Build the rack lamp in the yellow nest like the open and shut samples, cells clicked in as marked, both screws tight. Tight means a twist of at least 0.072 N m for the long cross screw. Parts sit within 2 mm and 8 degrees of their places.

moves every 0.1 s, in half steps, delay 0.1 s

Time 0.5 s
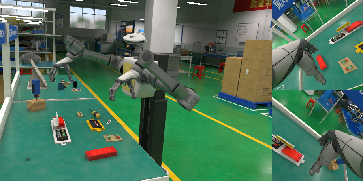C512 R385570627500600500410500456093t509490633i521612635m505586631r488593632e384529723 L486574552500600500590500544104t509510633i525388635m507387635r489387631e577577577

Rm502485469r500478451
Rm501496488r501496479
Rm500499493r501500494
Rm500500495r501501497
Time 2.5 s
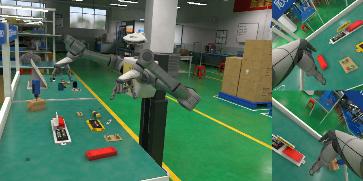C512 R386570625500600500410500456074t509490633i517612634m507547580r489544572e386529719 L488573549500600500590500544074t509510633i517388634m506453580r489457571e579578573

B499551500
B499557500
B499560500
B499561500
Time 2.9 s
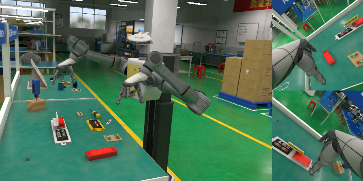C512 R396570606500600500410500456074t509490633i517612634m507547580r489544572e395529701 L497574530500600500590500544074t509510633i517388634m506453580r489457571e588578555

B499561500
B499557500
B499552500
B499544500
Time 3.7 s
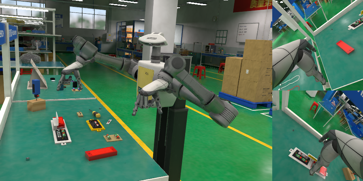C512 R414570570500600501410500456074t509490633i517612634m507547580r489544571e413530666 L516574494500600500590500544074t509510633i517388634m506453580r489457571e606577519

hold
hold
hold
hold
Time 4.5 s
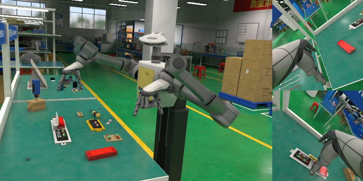C512 R414570569500600500410500456074t509490633i517612634m507547580r489544571e414529665 L516574493500600500590500544074t509510633i517388634m506453580r489457571e606577518

hold
hold
hold
hold
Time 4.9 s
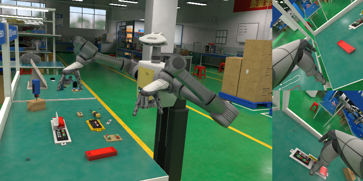C512 R414570569500600500410500456074t509490633i517612634m507547580r489544571e414529665 L516574493500600500590500544074t509510633i517388634m506453580r489457571e606577518

hold
R524520502t501504501i500492502
R549544502500502500500t501508501i499489502
R573568503t502510500i500487501
R585578502500502500500t502510500i500489500
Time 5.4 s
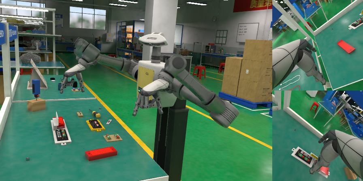C512 R419575569500600500410500457065t509494634i516605636m507547580r489544571e414531663 L516573494500600500590500544074t509510633i517388634m506453580r489457571e606577518

R592586502500502500500t502510500i500490500
R596588501500502500500t502510500i500490500
R596588501500502500500t502510500i500490500e520552449
R594586502500504500500t502510500i500490500
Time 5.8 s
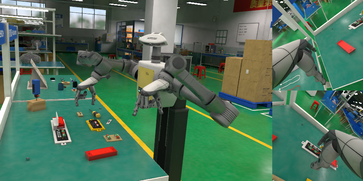C512 R437592569500600500409500458045t512508634i516591636m507547580r489544571e417538656 L516573494500600500590500544074t509510633i517388634m506453580r489457571e606577518

R592588502t502510500i500490500
R594586502t502509500i500489500e541526440
R590586503499502498500t501508500i500494500e546526438
R581582502t501507500i500495499e543540445
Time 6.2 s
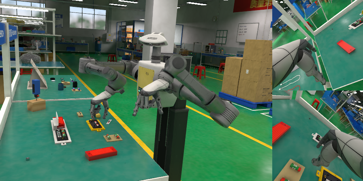C512 R456611569499600500408499460026t514520634i516577636m507547580r489544571e423547644 L516574494500600500590500544074t509510633i517388634m506453580r489457571e606577518

R554574503t499501500i500494499
R527558504t501512497i502482495m500500498r500500498
R508532504t500501500i499500500m500500501r500499500
R503510503500500500500t499500500i500503501m500500501
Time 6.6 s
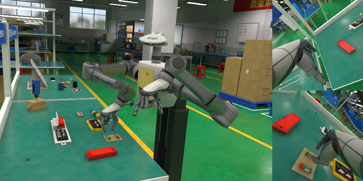C512 R468626569500600500408500461013t515527633i517567634m507547579r489544571e429555636 L516574493500600500590500544074t509510633i517388634m506453580r489457571e606577518

Rt500510498i501494499m500500499r500500499
Rt500500501i499504501m500500499r500501500
Ri499506501m500500501
Rm500500501r500500501
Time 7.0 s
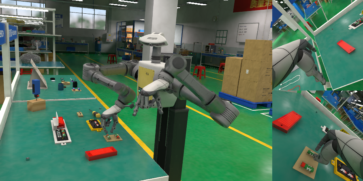C512 R468628569500600500408500461005t516534633i518564634m507547579r489544570e430556636 L516573494500600500590500544074t509510633i517388634m506453580r489457571e606577518

R499496504
hold
hold
hold
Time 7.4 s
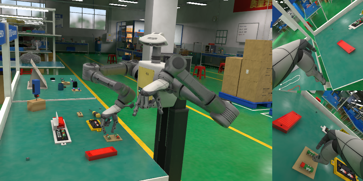C512 R468628569500600500408500461015t515529634i517572635m507547580r489544571e430556636 L516573494500600500590500544074t509510633i517388634m506453580r489457571e606577518

R503516501
R503534503
R503536503
R501526502
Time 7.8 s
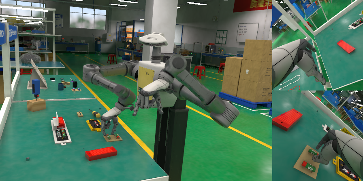C512 R468632569500600500408500461015t515528634i517572635m507547580r489544571e430558635 L516574493500600500590500544074t509510633i517388634m506453580r489457571e606577518

R501512502
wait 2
R501502502
R501504502
hold
R501504502
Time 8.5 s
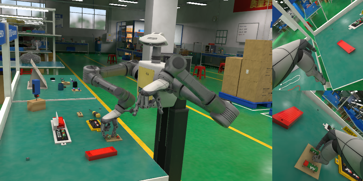C512 R469635569500600500408500461015t515529634i517572635m507547580r489544571e430560635 L516573494500600500590500544074t509510633i517388634m506453580r489457571e606577518

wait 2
R501500502t501504500i500497500
R501496502t501506500i500496500
Ri500496500
Rt501505500i500495500
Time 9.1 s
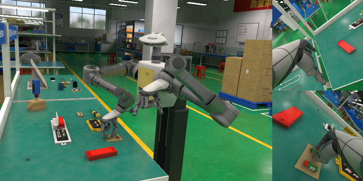C512 R468635569500600500408500461009t516533634i517569635m507547580r489544571e430560635 L516574493500600500590500544074t509510633i517388634m506453580r489457571e606577518

Rt501504500i500495500
Rt501504500i501495500
Rt501504500i501495500
Rt500503499i500497499
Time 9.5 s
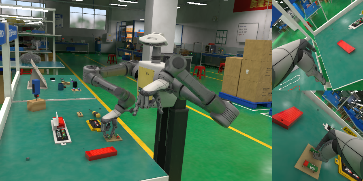C512 R468635569500600500408500461002t516537635i517564636m507547580r489544571e430560635 L516573494500600500590500544074t509510633i517388634m506453580r489457571e606577518

Rt501509497i501491497m500500498r500500498
R501494504t501515494i502485494m500500496r500500497
R501488504t502517494i503484494r500500497
R501478502t502517495i503483494m500500497r500500497
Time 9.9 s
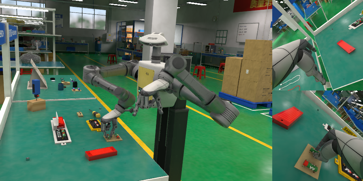C512 R469634569500600500408500461000t517539634i517563635m507547577r489544569e430559635 L516574493500600500590500544074t509510633i517388634m506453580r489457571e606577518

R499468503t501516495i503484494m500500497r500500497
R497454510t501516495m500500497r500500497e490478508
R491446522t501516494m500500497r500501497e482472517
R476454553t501516494m500500497r500501497
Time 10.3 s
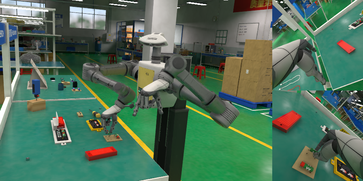C512 R468627570500600500408500461000t517539634i518562635m507547574r489544565e429556636 L516574493500600500590500544074t509510633i517388634m506453580r489457571e606577518

R460470581500502500500t501516494m500500497r500501497e456452555
R452488601t501516495m500500497r500501497e450454570
R447494605t501516495m500500497e448468581
R448500607t501516495m500501498r500501499
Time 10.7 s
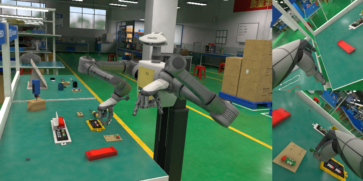C512 R460622586500600499408499461000t517539634i518562635m507548570r489545561e421547647 L516574494500600500590500544074t509510633i517388634m506453580r489457571e606577518

R448500607t501516494m500501498
R452508601t502516494
R456516589t502516494
R472530560t502516494
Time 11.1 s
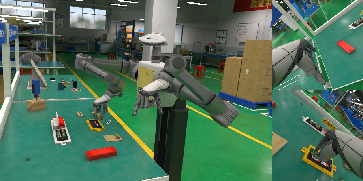C512 R449623607500600499408500461000t517539634i518562635m507549568r489546561e410544667 L516573494500600500590500544074t509510633i517388634m506453580r489457571e606577518

R488538527t502516495
R498528507t502516495
R501510502t502516495
Rt502516494
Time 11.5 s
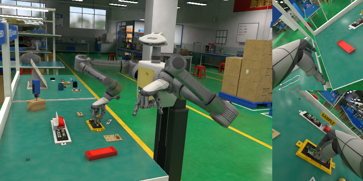C512 R446629612500600500408500461000t517539634i518562635m507549568r489546561e408548674 L516574493500600500590500544074t509510633i517388634m506453580r489457571e606577518

hold
R501500504500502500500t503520492i503480492m500500501
R501506502500504500500t504531485i505469484
R501512502500506500500t505536482i507465480
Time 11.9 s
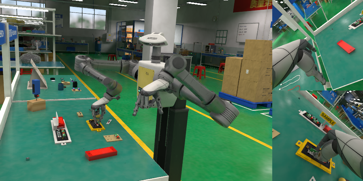C512 R447629613500600500407500462000t517540634i518562635m507549568r489546561e408548674 L516573494500600500590500544074t509510633i517388634m506453580r489457571e606577518

R501514502498506501500t505536482i507464480
R501512502t504528488i505472486
Rt501510497i502490497
Rt500500499i501501500
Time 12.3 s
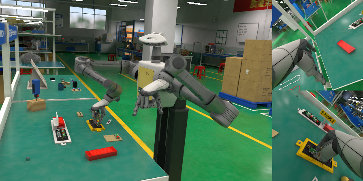C512 R446631612500600499406500465000t517540634i517562635m507549568r489546561e408550672 L516573494500600500590500544074t509510633i517388634m506453580r489457571e606577518

Rt500500499
R501502502t500500499i500501500
Rt500499500
Rt500498500i500502500
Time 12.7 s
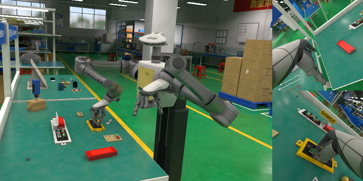C512 R446632612500600499406500465003t516538633i518565636m507549568r489546561e408550672 L516574494500600500590500544074t509510633i517388634m506453580r489457571e606577518

Rt499495500i499505499m500499503r500499503
Rt499494501i499506500m500499505r500499506
Rt499496501i499503500m500500505r500499506
R501496504m500501505r500499506
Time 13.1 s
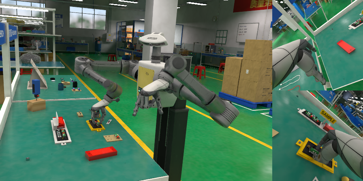C512 R446632612500600499406499465010t516532634i517570635m507548572r489545565e408551672 L516574494500600500590500544074t509510633i517388634m506453580r489457571e606577518

R501488504r500499505
R501478502t501503500m499499506
R501478502t501506500i500496500
R503484503502500499500
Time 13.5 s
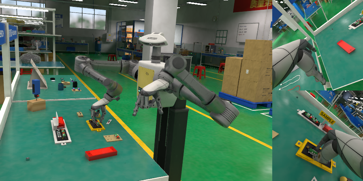C512 R446629612500600499406499465009t516533634i517570635m507547579r489544571e408549673 L516573494500600500590500544074t509510633i517388634m506453580r489457571e606577518

Rt501505500i500495500m500500501
R501498502t501505500i500495500
R501506502t501505500i500495500
R501514502t501505500i501495500
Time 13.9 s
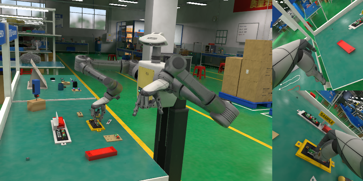C512 R447628612500600500406500465000t517540635i517563636m507547580r489544571e408548673 L516574493500600500590500544074t509510633i517388634m506453580r489457571e606577518

R501518502t501505500i501495500
R501518502t501504500i501495500
R501522504t501507497i501493497m500500499r500500499
R501526504t501507497m500500498r500500498
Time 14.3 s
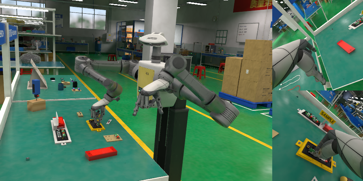C512 R447631612500600500406500465000t517543635i518560636m507547580r489544571e408549672 L516573494500600500590500544074t509510633i517388634m506453580r489457571e606577518

R501520504t500506498m500500497
Rt500506498
hold
hold
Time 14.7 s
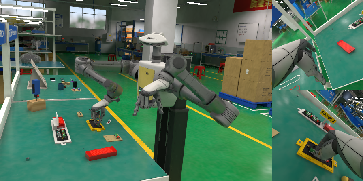C512 R447632612500600500406499465000t517544634i517561635m507547578r489544569e408551672 L516574494500600500590500544074t509510633i517388634m506453580r489457571e606577518

R501506502
R501496504
R501480504
R503464501t500506498m500500499r500500499
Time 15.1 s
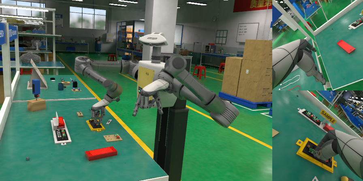C512 R447631612500600500406500465000t518544634i518559635m507547577r489544569e408550672 L516574493500600500590500544074t509510633i517388634m506453580r489457571e606577518

R510452492
R523452480t500505498i501495498r500500499
R543468453500498500500t499500499i500499499r500500501
R563486430t498491501i499508501m500500502r500500502
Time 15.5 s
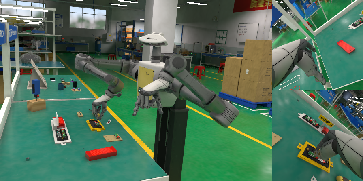C512 R450622609500600500406500465000t518545633i518558634m507547577r489544568e409545670 L516573494500600500590500544074t509510633i517388634m506453580r489457571e606577518

R573496418500498500500t497485501i498514501r500500503e549520397
R576498415t498486501i499513501m500500502e559502395
R576498415500498500500m500500502e572482395
R577498417
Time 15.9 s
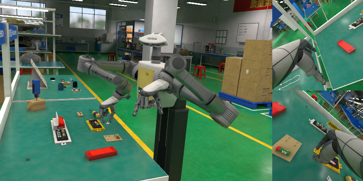C512 R464622592500600501407500464012t515530634i517571635m507547579r489544571e419546650 L516573493500600500590500544074t509510633i517388634m506453580r489457571e606577518

R575504422498496501500i499501500
R565508429
R541522452497498499500
R520534478
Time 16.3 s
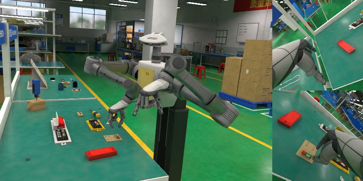C512 R479623576499600501407500462015t515529634i516572635m507547580r489544571e434545632 L516574493500600500590500544074t509510633i517388634m506453580r489457571e606577518

R505526496
hold
hold
hold
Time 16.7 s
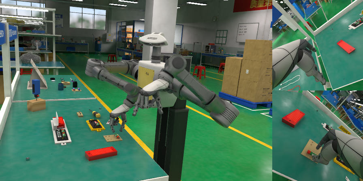C512 R480627574500600500407500462015t515529634i516572635m507547580r489544571e437548629 L516573494500600500590500544074t509510633i517388634m506453580r489457571e606577518

R501516502t500502500i500499500
R500532500
R498534501t501507499i501495499m500500499r500500499
R501526502t500501500i500499500m500499500r500499500
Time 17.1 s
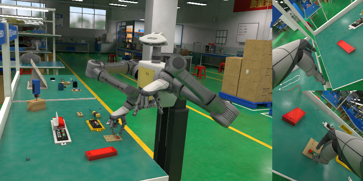C512 R480632574500600500407500462012t515530634i516571635m507547580r489544571e437550629 L516574494500600500590500544074t509510633i517388634m506453580r489457571e606577518

R501514504t501503500i500497500
R501506504t501503501i500498501m500500501r500500501
Ri500497500
Rt501504500i500496500
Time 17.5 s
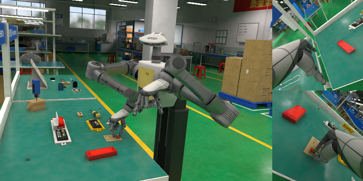C512 R480635574500600500407500462006t516535635i517568636m507547580r489543571e437552629 L516573494500600500590500544074t509510633i517388634m506453580r489457571e606577518

R501498502t501506500i500495500
hold
Rt500502500i500499500
R501494502t501508497i501493497m500500498r500500499
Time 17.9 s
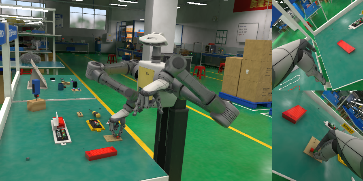C512 R480635574500600500407500462002t516538635i517565636m507547581r489544572e437552628 L516573494500600500590500544074t509510633i517388634m506453580r489457571e606577518

R501488502t501514495i502487495m500500496r500500497
R501478502t502518493i503483494r500500497
R499468504500502500500t502517493m500500497r500500497
R498452507500508500500t502517494m500500497r500500497
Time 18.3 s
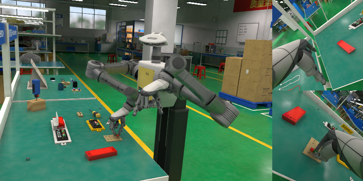C512 R480632574500600500407500462000t517540634i517564635m507547577r489544569e437551629 L516574493500600500590500544074t509510633i517388634m506453580r489457571e606577518

R495440510500516500500t501516494m500500497r500500497e503456501
R486452522500534500500t501516495m500500497r500500497e513440495
R479474532500552500500t501516494m500500497r500501497e526432489
R474490536500564500500t501517494m500500497r500501497e524448490
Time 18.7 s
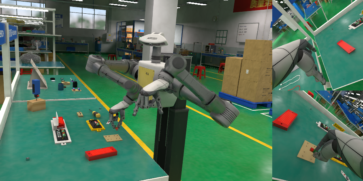C512 R478622577500600500402500479000t517539634i517563635m507547573r489544565e438542629 L516573494500600500590500544074t509510633i517388634m506453580r489457571e606577518

R473496539501566502500t501517494m500500497r500501497e522462490
R471500539501566502500t501517494m500500497e509480497
R471500539502566499500t501517494m500500497r500501498e506482500
R471500539502568499500t501517494m500501498e496492506
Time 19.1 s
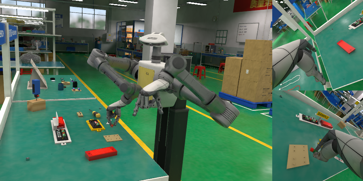C512 R472622584500600499403500525000t517540634i517563635m507548570r489545561e441533628 L516574493500600500590500544074t509510633i517388634m506453580r489457571e606577518

R473498539500568500500t501517494r500502499
R473500539500566500500t501517494m500501499e481510513
R471500539502566499500t501517494e481498517
R471498539502566499500t501517494e477500520
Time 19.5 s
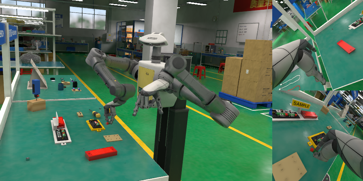C512 R466622592500600499426500567000t517540634i517563635m507549568r489547560e438533630 L516573494500600500590500544074t509510633i517388634m506453580r489457571e606577518

R471498539500566500500t501517494
R473500539500564500500t501516494
R473500539502564499500t501516494
R471498539502564499500t501517494
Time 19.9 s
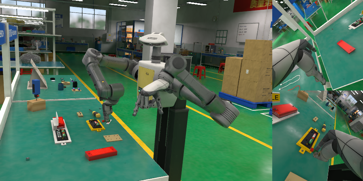C512 R460622599500600500464500593000t517540634i517563635m507549568r489547560e431534637 L516574494500600500590500544074t509510633i517388634m506453580r489457571e606577518

R471498539500566500500t501516494
R473498539500566500500t501516494
R473500539500564500500t501516494
R473500539499564498500t501516495
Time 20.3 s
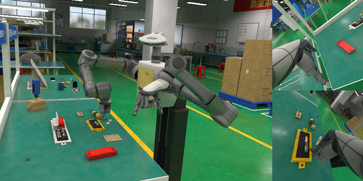C512 R455621607499600500511500599000t517540634i517563635m507549568r489547560e422537647 L516573494500600500590500544074t509510633i517388634m506453580r489457571e606577518

R473498539499566498500t501516495
R474498541500566500500t502516494
R472500541500564500500t502517494
R473498539500564500500t502517494e464516586
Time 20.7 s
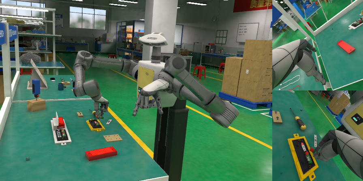C512 R449622615499600500555500583000t517540634i517563635m507549568r489547560e413540662 L516573494500600500590500544074t509510633i517388634m506453580r489457571e606577518

R473500539499564498500t502516494
R472504537499562498500t502516494
R476512534499558498500t502516494
R485528524500540500500t502516494
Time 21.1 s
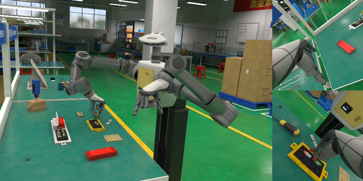C512 R443622622500600500586500551000t517540634i517563635m507549568r489547560e406543680 L516573494500600500590500544074t509510633i517388634m506453580r489457571e606577518

R494540513500518500500t502516494
R498532505t502516494
R501512502t502516494
R501500504498500501500t502516494
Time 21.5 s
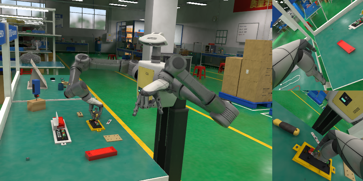C512 R441629624500600501592500539000t517540634i517563635m507549568r489547560e405547687 L516574493500600500590500544074t509510633i517388634m506453580r489457571e606577518

Rt502516495i503483494
Rt502516495
R501498502500500500500t502520492i503479491m500500501r500499500
R502504499502502499500t504532485i505469484r500499501
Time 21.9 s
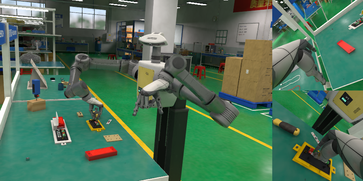C512 R441629625500600500592500539000t517539634i518563635m507549567r489547560e405547688 L516573494500600500590500544074t509510633i517388634m506453580r489457571e606577518

R502510499503504501500t505537481i508465480
R501512502t505537481i508465480
R501510502t503529488i505472487
R501506502t501510497i502490497
